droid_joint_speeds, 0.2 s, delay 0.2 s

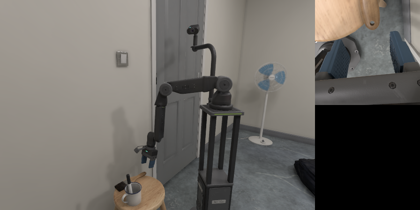R joints 11 91 86 -62 -12 11, 430 -72 523, 19 16 -97, 64 -77 0, 62. Camera 444 931 1148, -8 -97 -22, -100 8 0

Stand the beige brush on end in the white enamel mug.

[-0.06, 0.42, -0.68, -0.52, -0.14, 0.57, 0.34]
